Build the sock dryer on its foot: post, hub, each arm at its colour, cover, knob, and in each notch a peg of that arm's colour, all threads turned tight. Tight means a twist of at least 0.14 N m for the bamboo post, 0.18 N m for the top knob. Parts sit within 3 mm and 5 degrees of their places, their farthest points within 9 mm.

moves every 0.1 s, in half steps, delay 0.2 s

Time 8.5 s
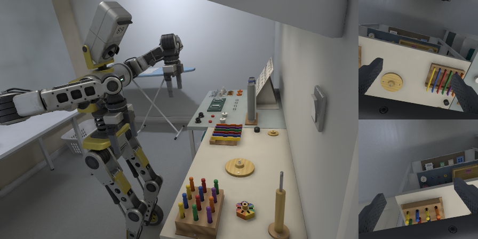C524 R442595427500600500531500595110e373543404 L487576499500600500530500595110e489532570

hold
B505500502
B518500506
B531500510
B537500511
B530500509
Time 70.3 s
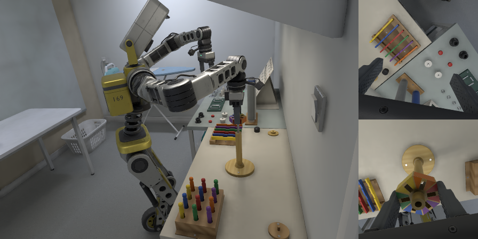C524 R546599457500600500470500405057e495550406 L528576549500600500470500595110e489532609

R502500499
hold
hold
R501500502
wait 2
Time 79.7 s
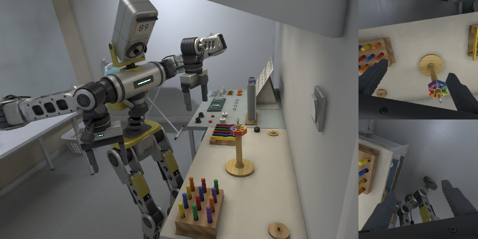C524 R438593390500600499403500475074e369548407 L509583461500600500563500578083e542536528

L529588588500482500500e532538585
L529588588500480500486
L529588588500480500500
L529588588501482502486
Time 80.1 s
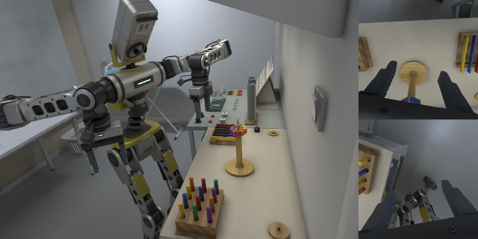C524 R439593390500600499403500475074e369548407 L516601480500600499553500585055e549545546

L530588585503482500500
L530588585502482499487
L528586583500484500500
L526582577500486500493e485532581
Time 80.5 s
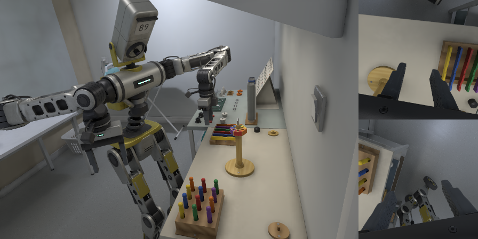C524 R439593390500600499403500475074e369548407 L522621498500600500540500592028e551556566

L520570561e483520561
L515552542502496499500
L508536522
L502526509
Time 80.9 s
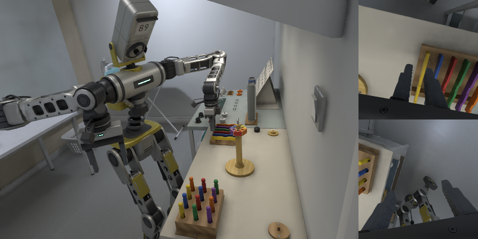C524 R438593390500600499403500475074e369548407 L527637514500600500533500595020e547561580

L501512502
hold
hold
hold
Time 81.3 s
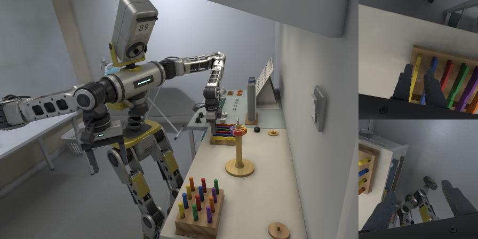C524 R438593390500600499403500475074e369548407 L528642516500600500532500595020e547563581

L500510500
L502520499498500501496
L502528499
L500530500
L500528500
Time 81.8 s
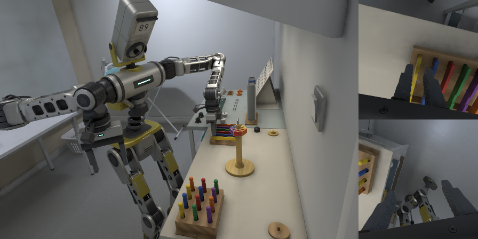C524 R438593390500600499403500475074e369548407 L528644515500600500532500595016e547564580

L500522500
L500512500
hold
hold
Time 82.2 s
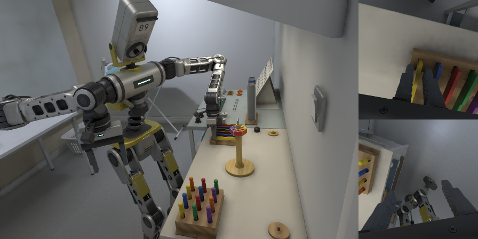C524 R439593390500600499403500475074e369548407 L528650515499600500532500595016e547566579

L500500500500500500484
hold
hold
hold
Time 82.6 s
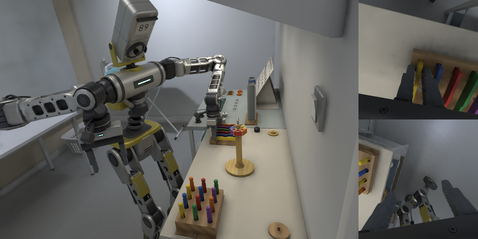C524 R439593390500600499403500475074e369548407 L528650515499600500532500595005e547566579

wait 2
L500498500
L500494500
L500490500
L500488500
L502488499
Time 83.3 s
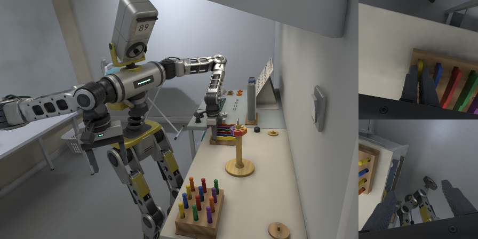C524 R438593390500600499403500475074e369548407 L528649515499600500532500595005e547566579

L500488500
L500488500
L500488500
L500490500
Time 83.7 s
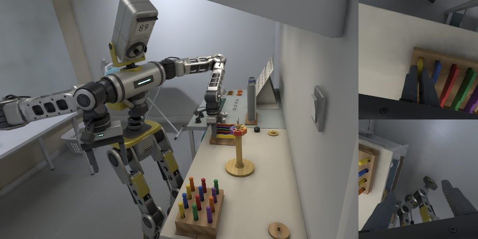C524 R438593390500600499403500475074e369548407 L528646515500600500532500595005e547565580

L500490500
L500492500
hold
hold
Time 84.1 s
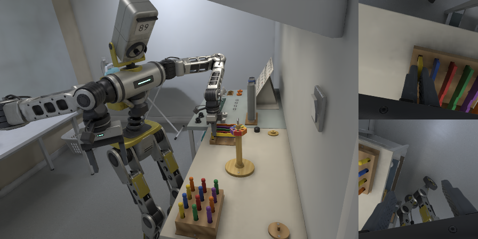C524 R438593390500600499403500475074e369548407 L528644515499600500532500595005e547564580

hold
L500484500
L502466496500498500500
L509440482500494500500
Re500500500 L517420467502488499500e507464481
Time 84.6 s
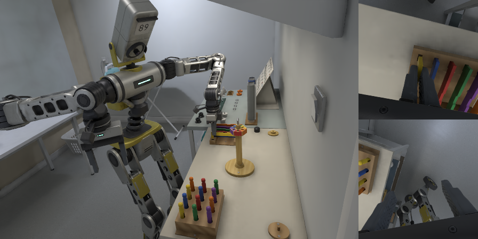C524 R439593390500600499403500475074e369548407 L528642515500600500532500595005e547563581

L529410444502480499500e514456457
L536410425500474500500
L542416413500472500500
L548424408500472500500
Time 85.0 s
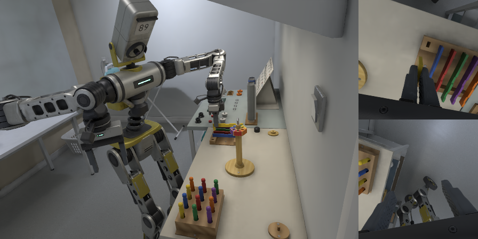C524 R438593390500600499403500475074e369548407 L533624506500600500521500598005e549555573

L551432402500470500500
L551438399499470498500e499468409
L551442397499472498500e493470404
L551448397499472498500e486476402
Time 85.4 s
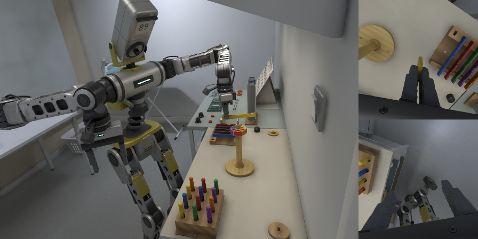C524 R439593390500600499403500475074e369548407 L543608486499600501498499600005e551548554

L546460406499478498500
L538472424499488498500
L526488450499494498500
L514504473
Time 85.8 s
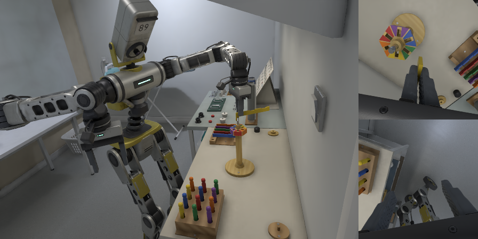C524 R439593390500600499403500475074e369548407 L553598464500600500481500598005e547545534

L504520489
L497526497
L497518500
hold
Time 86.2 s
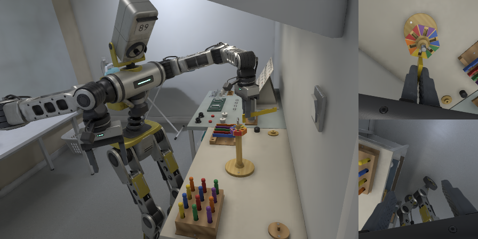C524 R439593390500600499403500475074e369548407 L555600459500600500479500598005e546546530

hold
hold
L497502500
L494504500
L493506498
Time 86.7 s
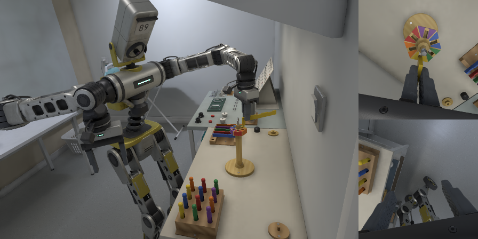C524 R439593390500600499403500475074e369548407 L555601459500600500479500598005e546547530

L496508498
L497510500
L500510500
L500510500
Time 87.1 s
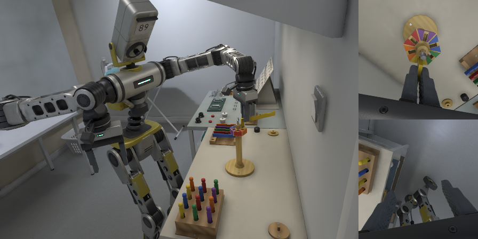C524 R438593390500600499403500475074e369548407 L554603458500600500479500598005e546548530

L500512500
L500512500
L500510500
L500510500
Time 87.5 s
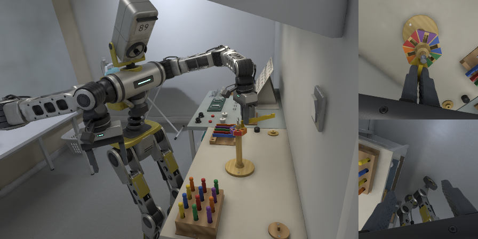C524 R438593390500600499403500475074e369548407 L554605458500600500479500598005e546549530

L500510500
L500508500
hold
hold
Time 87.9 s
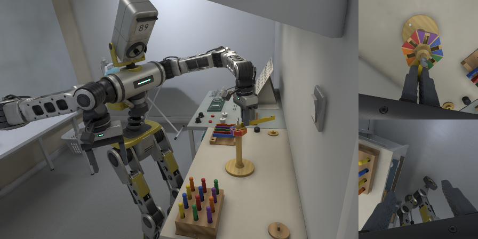C524 R439593390500600499403500475074e369548407 L554607458500600500479500598005e546550530

L500502500500500500510
hold
hold
hold
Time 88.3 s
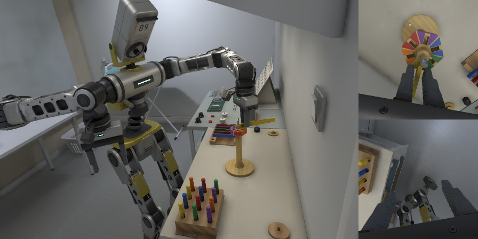C524 R439593390500600499403500475074e369548407 L554607458500600500479500598015e546550530

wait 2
L500486500
L498474501e497480500
L497468505
L493472516500502500500
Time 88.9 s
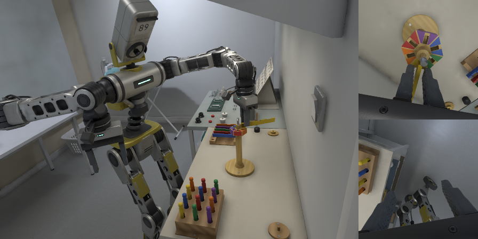C524 R439593390500600499403500475074e369548407 L554605459500600500479500598015e546548530

L487490540500504500500
L478512563500508500500
L470532583500516500500
L466546594501524502503
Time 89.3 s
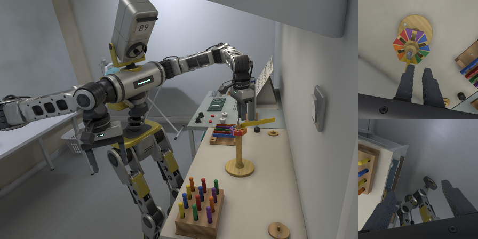C524 R438593390500600499403500475074e369548406 L551603467501600500482500598015e548547539

L465556598501528502500
L465560598501528502500e504522588
L465562598501528502500e498522591
L463562596500528500500e491526586
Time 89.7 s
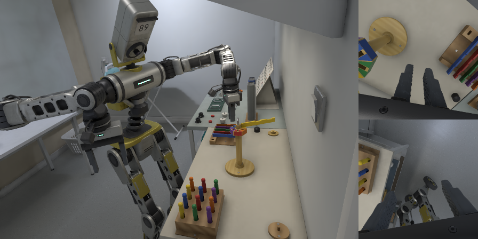C524 R439593390500600499403500475074e369548407 L543614487500600500501500600018e551551559

L463564596500528500500e485528588
L465566592501528502500e481526584
L468564587501524502500
L472560579500518500500
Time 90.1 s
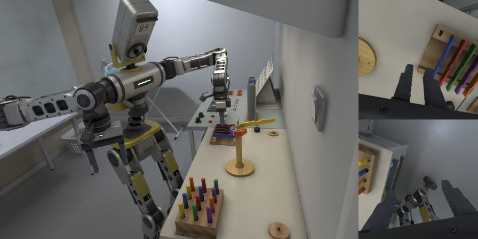C524 R438593390500600499403500475074e369548407 L535628508500600499523501597018e548557578

L478548561500512500500
L484536540
L493528519
L498522507
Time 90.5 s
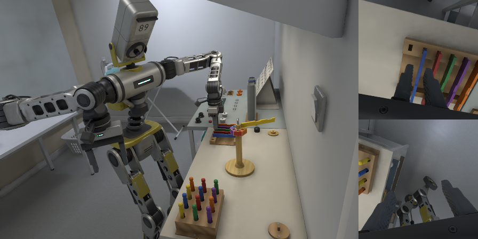C524 R438593390500600499403500475074e369548407 L530639522500600499532501595018e543562590

hold
L500504500
L502500499
hold
